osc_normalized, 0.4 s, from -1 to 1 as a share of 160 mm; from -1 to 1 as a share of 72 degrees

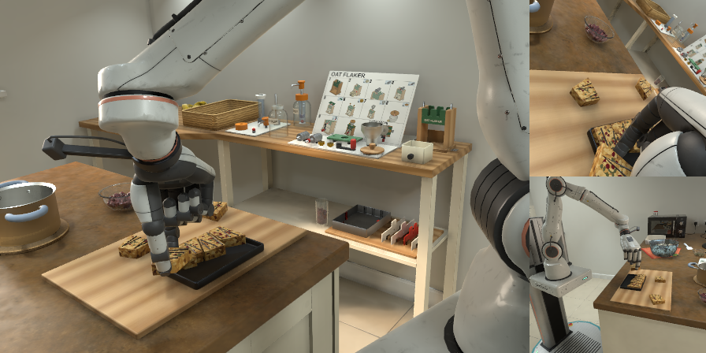R 480 262 81, -1 0 -100, 81 -58 -1, 29, tips 21 32 177, 21 101 178, 9 64 89, -14 60 80, -31 59 73. Base. Camera -170 523 430, 78 -54 -32, -58 -81 -5

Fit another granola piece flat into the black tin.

[0.043, -0.221, -0.006, -0.001, 0.000, 0.429, 0.79, 0.000, 0.000, 0.000, 0.000, 0.000, 0.000, 0.000, 0.000, 0.000, 0.000, 0.000, 0.000, 0.000, 0.000, 0.000, 0.000, 0.000, 0.000]
